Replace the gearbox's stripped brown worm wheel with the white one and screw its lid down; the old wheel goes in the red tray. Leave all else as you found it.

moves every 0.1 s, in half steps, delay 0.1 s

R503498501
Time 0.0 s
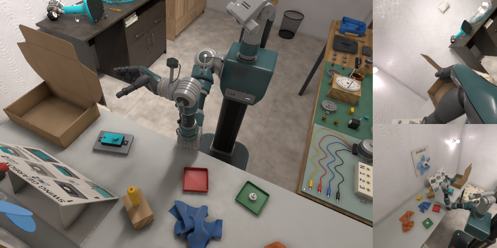C549 R452623394404515475475501597096t515488623i521606624m504606625r487607622l472604602e513696401

hold
Ri501500500r500489501l500498501
Ri502500500m501500500r500458494l502476507
Rm502500500r502437467l506446496
Rm502500500r503452448l507440468
Ri501500500l504464455
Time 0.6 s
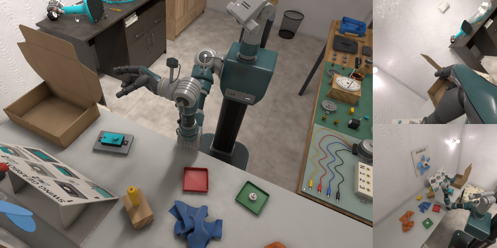C549 R452623394404515475475501597096t515488623i523605624m505606625r489548600l476560604e513696401

Rl501491466
Rl500501485
Rr500500495l501501494
R504496502
R504486502r500500498e498488501
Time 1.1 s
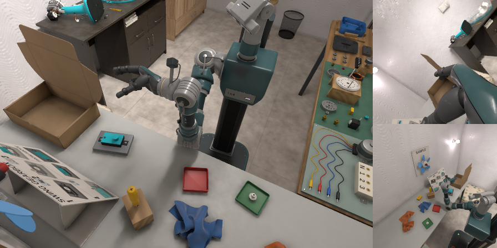C549 R452623394404515475475501597096t515488623i524605624m506606625r490540567l479539560e513696401

R504470502r500500499e499474503
R502458503e499460503
R504450502e499452498
R503444501e498446494
R503448501e499450496
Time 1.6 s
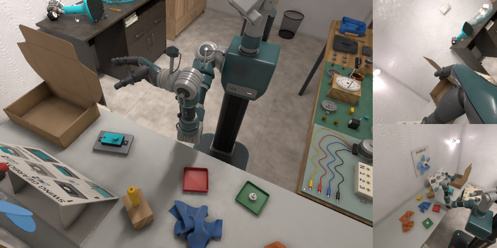C549 R452613394404515475475501597096t515488623i524605624m506606625r490540566l479539559e512688401

R503454501e500456500
R504458502e499460503
R504454502e498458501
R503456501e500458500
R503456501e500458500
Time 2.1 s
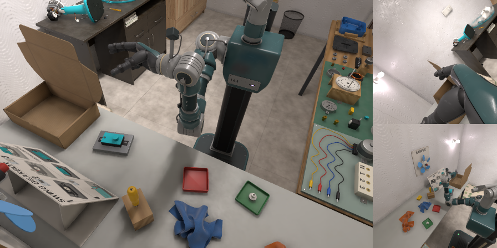C549 R452601394404515475475501597096t515488623i524605624m506606625r490540566l479539559e512675401

R504458502e500460500
R504458502e498462501
R504460502e498462501
R501464502e499466503
R501474502e502474506
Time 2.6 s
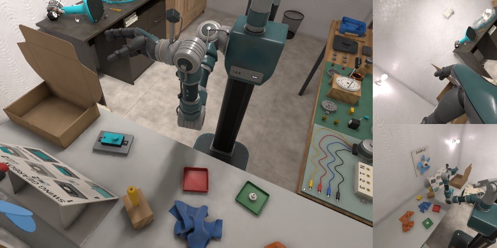C549 R452590394404515475475501597096t515488623i524605624m506606625r490540566l479539559e512664401

hold
hold
hold
hold
hold
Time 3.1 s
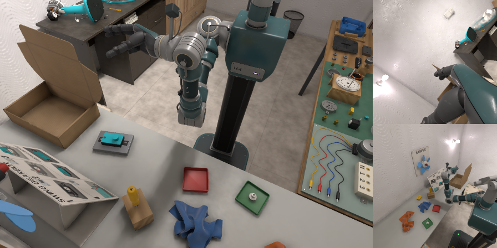C549 R451588394404515475475501597096t515488623i524605624m506606625r490540566l479539559e513661401

R512480514502506506500t500503501i500494501m500497500e473494504
R519460528505514514500t500508501i500489501m500492500e444488509
R524442542506522520500t500512501i500488500m500488500e418480515
R530430552510530525500t500508500i500495500m500489500e424472513
R547420562510538529500t500504500i500497500m500495500e440468507
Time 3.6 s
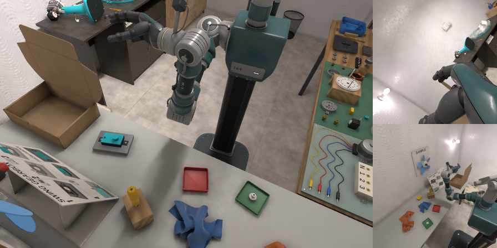C549 R455579401401505487487495599081t515498624i524593625m506596625r490540566l479539559e503658403

R563414568513544533500t500503500i500497500e448464506
R576416569511550534500t500511501i500494500m500496500r500501498l500500499e450464508
R584422571509556535500t500504500i500499500m500498500r500501500l499500500e450464512
R597432564506560534500t500499500i500502500l500500501e451464514
R607442558505564533500m500501500r500500501l500500501e462470511
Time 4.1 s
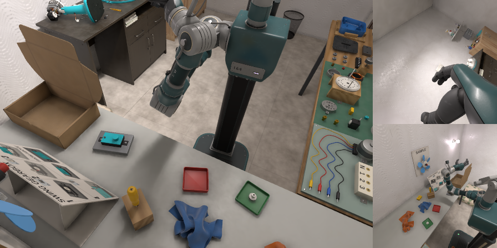C549 R473557420407476529533488594069t515506625i524589625m506590625r490541566l478539559e489649405

R616458549503568532500e458470517
R622470538500570532500e448466523
R622486526495574532500
R619502511493576532500
R611518492489574530500e445470540
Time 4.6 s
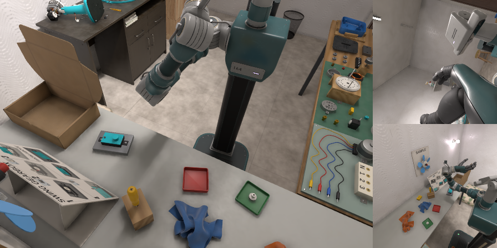C549 R505548431452456576583505556073t515503625i524591625m506591625r490541566l479539560e477640409

R600530480486574529500e444468546
R586542466481574530500e444472550
R569552453479574529500e447474553
R550562439477572530500e449476557
R533568431475570531500e453480559
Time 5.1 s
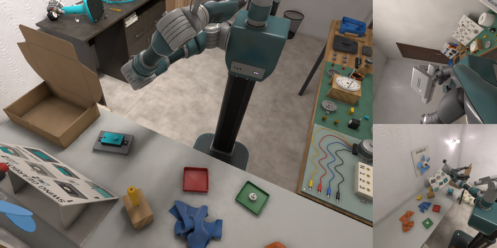C549 R530559423520465592594532492073t515503625i524591625m506591625r490541566l479539560e464632421

R529576425471562532500e466476545
R530582419468552534500e479480529
R528588413465544538500e489480515
R520592409463540542500e491476511
R506592409460536544500
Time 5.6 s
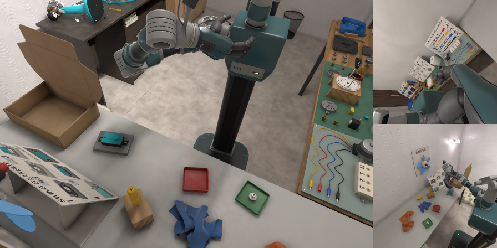C549 R538582401567503574565547440073t515503625i524591625m506591625r490541566l479539560e456627430

R490590410461532546500
R472586413461530549500
R459584414462526550500
R445574419463522552500
R438564426464520551500
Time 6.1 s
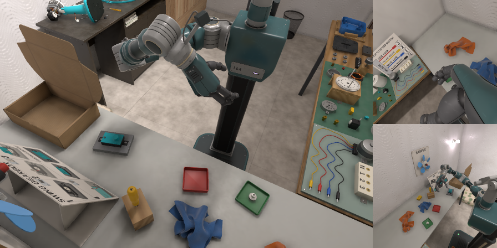C549 R531608376570555546526540412073t515503625i524591625m506591625r490541566l479539560e455622431

R438548441470516545500
R442538455475512539500
R456524467481508530500e493490512
R470516477487504521500e496490508
R485506489493502512500
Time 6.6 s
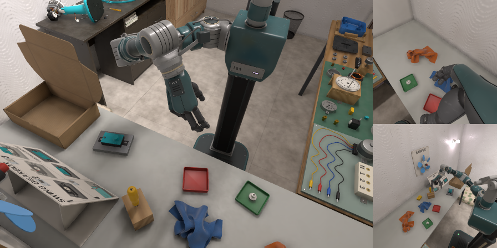C549 R515619362550583523504525403073t515503625i524591625m506591625r490541566l479539560e453619434

hold
hold
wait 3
R507500503
hold
R507498503
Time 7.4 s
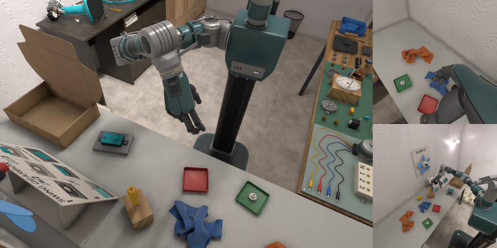C549 R514620361547585522503523403073t515503625i524591625m506591625r490541566l479539560e453618434

hold
hold
hold
B493505500
R503500501 B481514500
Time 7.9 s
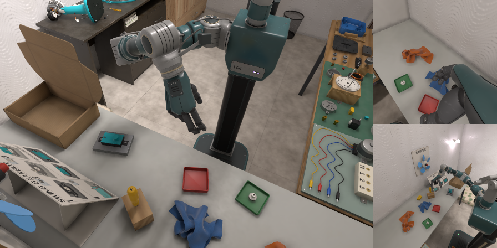C549 R514620361547585522503523403073t515503625i524591625m506591625r490541566l479539560e453618434

B469523500
B465526500
B469523501
B481514501
hold
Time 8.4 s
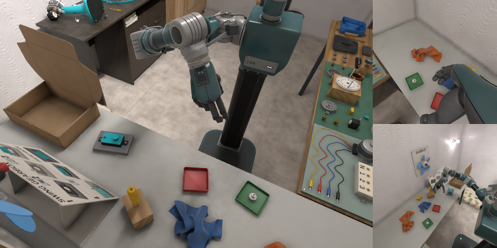C549 R531619372547586521503523403073t515503625i524591625m506591625r490541566l479539560e468618443

hold
R496502498500500500500
hold
hold
hold
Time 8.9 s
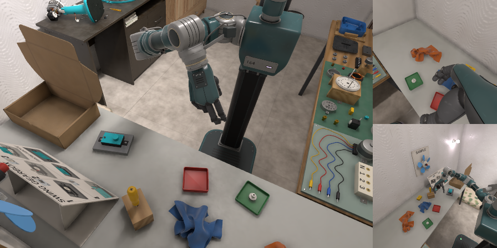C549 R530620371547585522503523403073t515503625i524591625m506591625r490541566l479539560e469618444

hold
hold
R487508492501508504500
R472518480501516509500
R454528468502524513500
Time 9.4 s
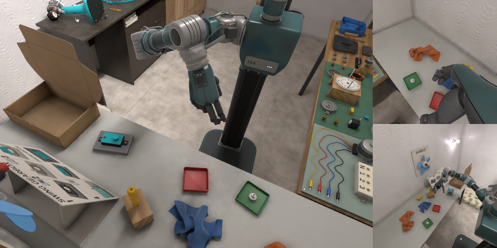C549 R528621370546586520499523403073t515503625i524591625m506591625r490541566l479539560e469618445

R442536457501530516500
R428544447502538521500
R419552441501544523500
R414554438502546525500
R413554436502548525500
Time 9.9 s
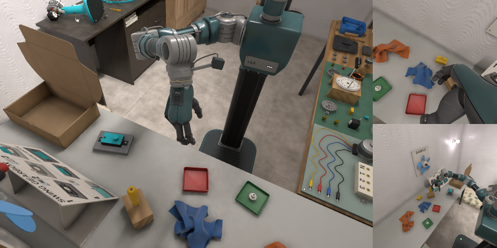C549 R509633357536593509464522409073t515503625i524591625m506591625r490541566l479539560e469618444

R413554436502548525500
R413554436501546526500
R416554437501546526500
R419552439501544523500
R428546445500540522500
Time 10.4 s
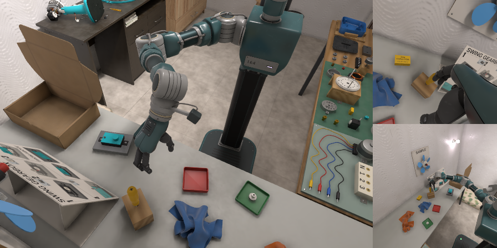C549 R484648339517599501427513433073t515503625i524591625m506591625r490541566l479539560e474618436

R436540452502534521500
R449532460500528517500
R460524467500524514500
R473518478500518510500
R483512485500512507500
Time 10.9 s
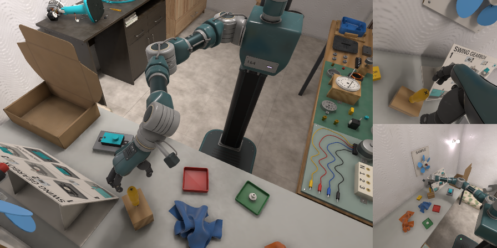C549 R468658328503600500410502456073t515503625i524591625m506591625r490541566l479539560e484619424

R491506494
hold
R504498502498500501500
hold
hold
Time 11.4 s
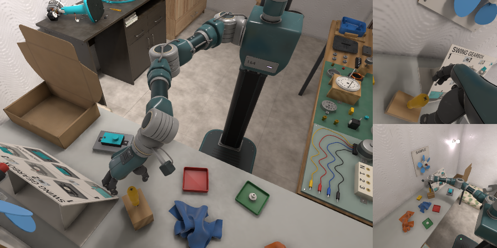C549 R466659327500600500409500459073t515503625i524591625m506591625r490541566l479539560e487619421

R503514501t500502500i500497500m500497500
R504530502t500504500i500495500m500495500
R504542502i500495500m500495500
R504546502500498500500t500504500i500495500m500495500
R504544502t500504500i500495500m500495500
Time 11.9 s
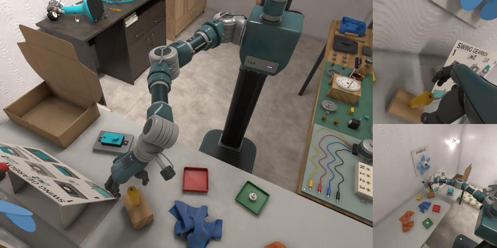C549 R467666327500600500409500459065t515506625i524586625m506586625r490541566l479539560e487621422

R502538503i500495500m500495500
R503528501t500504500i500495500m500495500
R503518501t500504500i500495500m500495500
R504508502t500504500i500495500m500495500
Rt500504500i500495500m500495500
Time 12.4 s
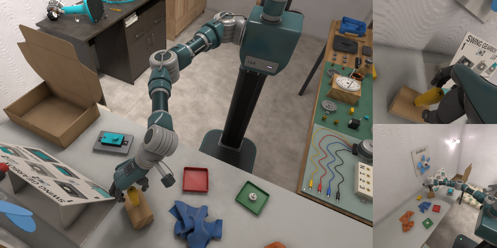C549 R467674327500600500409500458051t515512625i524578625m506578625r490541566l479539560e487626422

Rt500504500i500495500m500495500
Rt500504500i500495500m500495500
Rt500505500i500495500m500495500
Rt500505500i500495500m500495500
Rt500505500i500495500m500495500
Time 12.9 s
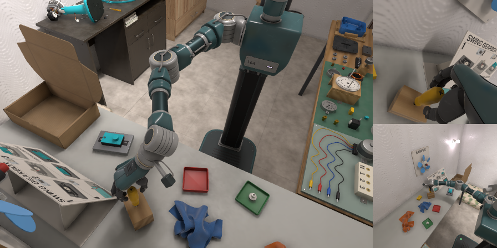C549 R467674327500600500409500458036t515518625i524570625m506570625r490541566l479539560e487626422

Rt500505500i500495500m500495500
R501498502t500505500i500495500m500495500
Rt500506500i500495500m500495500
Rt500503500i500495500m500495500
Rt500505499i500498499m500498499
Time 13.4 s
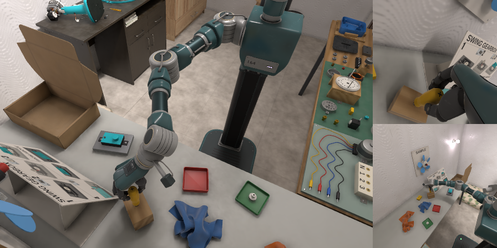C549 R466674327500600500409500458024t515524625i524563626m506563626r490541566l479539560e487626422

Rt501514496i499495498m500495497r500500498l500500498
Rt502522493i498492497m500492496r500500497l501500497
Rt502522493i498490497m500491496
Rt502521494i498488496m500490496r500500497l501501497
Rr500500497
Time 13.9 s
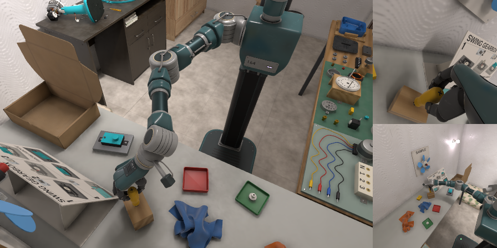C549 R466674327500600500409500458021t515527624i524563625m506562625r490540563l479539557e487626422

Rl500500498
Rr500500497l500500498
hold
Rr500501497l500501498
R503490501
R503478501
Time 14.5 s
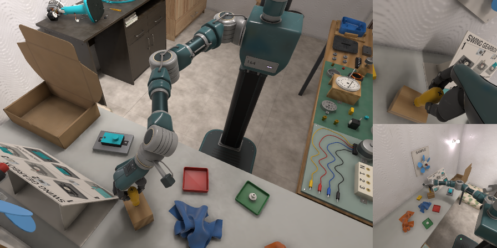C549 R466674327500600500409500458021t515527624i524563625m506562625r491541559l479540553e487626422

R504462502r499501498l500501499
R504446502
R502428503
R504416502
R495414518500496500500
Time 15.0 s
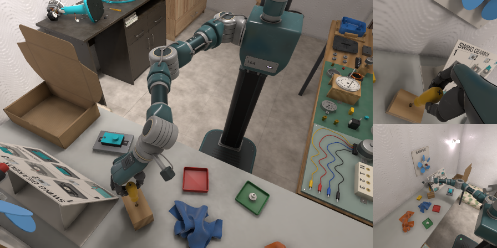C549 R466664327500600500409500458020t515527624i524563625m506561625r490542556l478541551e487621422

R479424543500492500500
R456452574500486500500
R442484595500482500500
R435506607500480500500
R437512610500478500500
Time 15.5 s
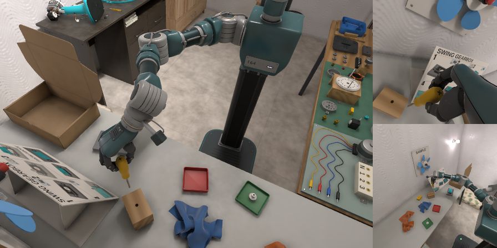C549 R458649340500600500413500450020t515527624i524563625m506561625r490542556l478541551e475615436

R439512609500478500500
R438510608500478500500
R437510606500478500500
R438510605500480500500
R441508598500482500500
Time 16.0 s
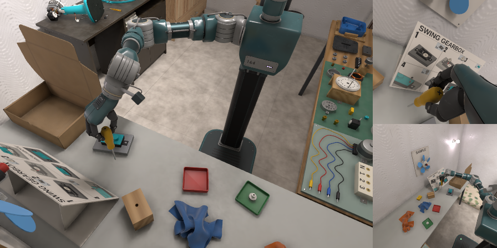C549 R440652369500600499425499434020t515527624i524563625m506561625r490542556l478541551e461619468

R447508589500482500500
R454506578500484500500
R461506568500486500500
R469504557500490500500
R475504549500492500500
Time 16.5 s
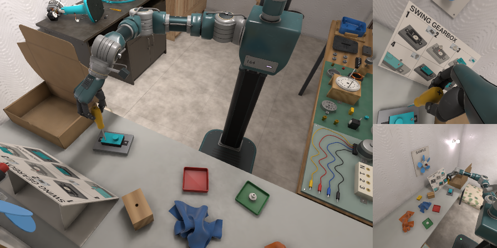C549 R426654391499600499436499423020t515527624i524563625m506561625r490542556l478541551e460620491

R480502538500492500500
R485502527
R494500516500498500500
R500498507
hold
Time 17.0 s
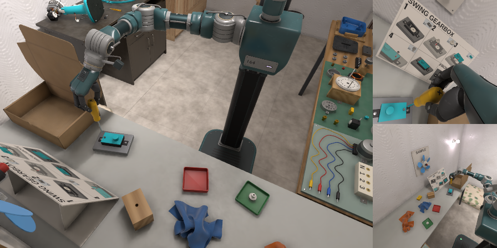C549 R421656400500600499440499420020t515527624i524563625m506561625r490542556l478541551e460619499

hold
R503502508499524498500t503521494i498487496m499492497r500501499l500500499
R503506512498552497500
R505510511499578498500
R506512505500596500500
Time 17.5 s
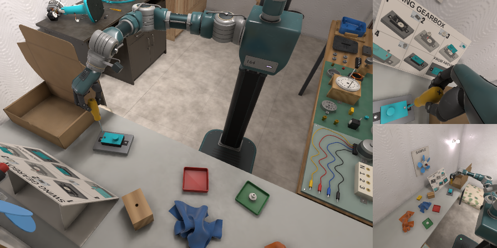C549 R421657402501600498423499437019t515527624i524563626m505560625r490543556l478541551e461619499

R506514501501608502500
R506514501501612502500
R506514501503614501500
R507512503503612501500
R507508503503590501500
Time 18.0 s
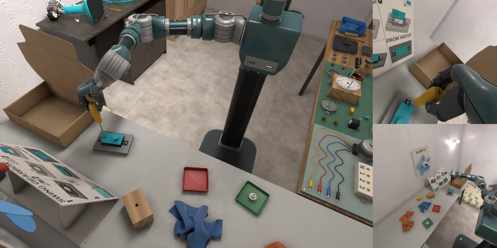C549 R421661402499600498404499530019t516528624i524563626m505560625r490543555l478541550e459622481

R507506503503562501500e510498440
R504502502502534499500
R504498502
R504498502501502502500
Ri498486495m500494498
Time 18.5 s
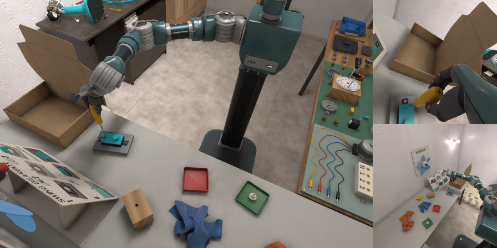C549 R422662402498600500423499564019t516528624i524563626m505560625r490543555l478541550e461622467

hold
hold
hold
hold
R504502502497500499500
R504504502
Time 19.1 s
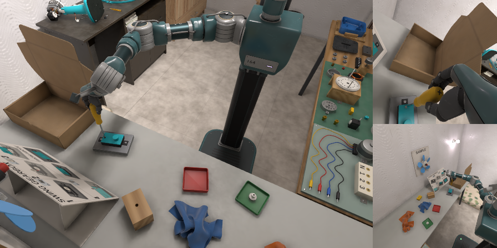C549 R422662402498600500423498564019t515528624i524563626m505560625r490543555l478541550e461623467

R502506503
R503508501
R503508501
R503506501
R503498501
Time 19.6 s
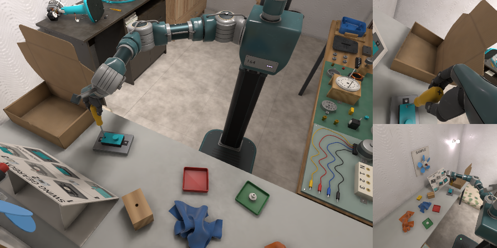C549 R422664402498600499423499564019t515528624i524563625m505560625r490543555l478541550e461623468

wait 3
R504498502
hold
hold
R503502501
R501504502500484500500
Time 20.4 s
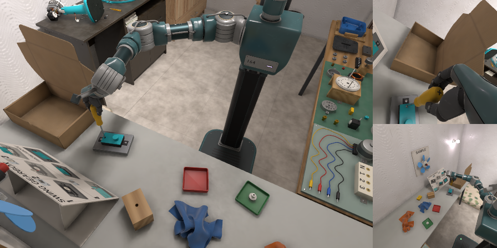C549 R422664402498600499423499564019t515527624i524563625m505560625r490543555l478541550e461623468

R498504501500442500500
R497504502500404500500
R498504504500388500500
R498502501498386501500
R499502498498386501500
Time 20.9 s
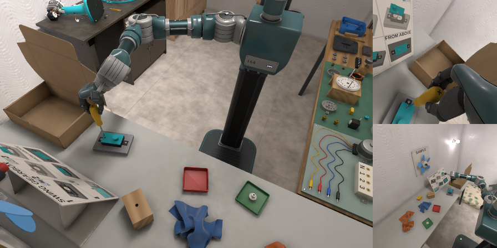C549 R421664402499600498401499512019t515527624i524563625m505560625r490543555l478541550e459622483

R499502496498390501500
R501502497498398501500
R501502497498408501500
R500494500498438501500
R501486502
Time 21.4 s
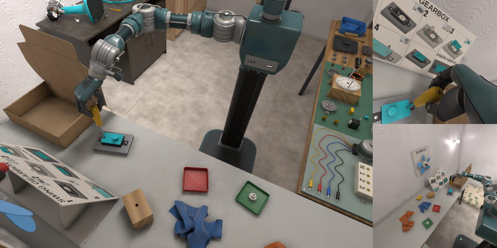C549 R420664401501600498432499426019t515527624i524563625m505560625r490543555l478541550e461620500

R503484501
hold
R504496502t502520494i497485495
hold
hold
